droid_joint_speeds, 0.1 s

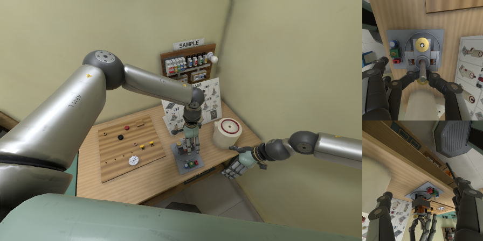R joints 93 69 -125 125 -36 -4 -29, 400 -207 948, 11 46 -88, -97 25 1, 126, tips 0 -76 145, 23 74 147, 0 74 147, -23 74 146. L joints 96 6 -118 92 -64 6 17, 492 5 956, -1 1 -100, 93 37 0, 0, tips 0 10 143, 23 -78 145, 0 -4 142, -23 -78 145. Torso joints 852. Base. Head 7 51. Camera 131 8 1573, 62 7 -78, 11 -99 0

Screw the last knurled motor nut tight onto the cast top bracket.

[0.00, 0.00, 0.00, 0.00, 0.00, 0.00, 0.00, 0.00, 0.000, 0.000, 0.000, 0.000, 0.000, 0.000, 0.000, 0.000, 0.000, 0.000, 0.000, 0.000, 0.00, 0.00, 0.00, 0.00, 0.00, 0.00, 0.00, 1.00, 0.000, 0.000, 0.000, 0.000, 0.000, 0.000, 0.000, 0.000, 0.000, 0.000, 0.000, 0.000, 0.000, 0.000, 0.000, 0.00, 0.00, 0.00]
